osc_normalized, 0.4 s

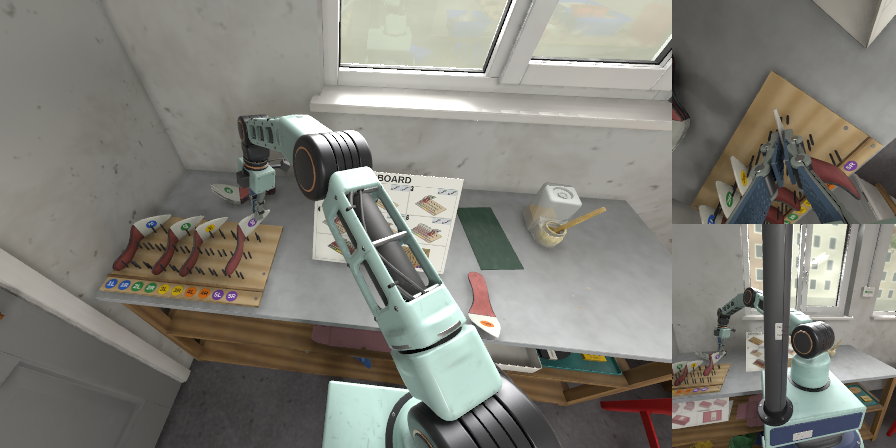R 557 445 141, -8 17 -98, -67 -74 -8, 3. Base. Head 6 49. Camera -2 144 762, 66 7 -75, 10 -99 0

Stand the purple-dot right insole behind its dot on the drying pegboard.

[0.011, 0.028, 0.002, -0.016, 0.001, 0.038, 1.00, 0.000, 0.000, 0.000, 0.000, 0.000]
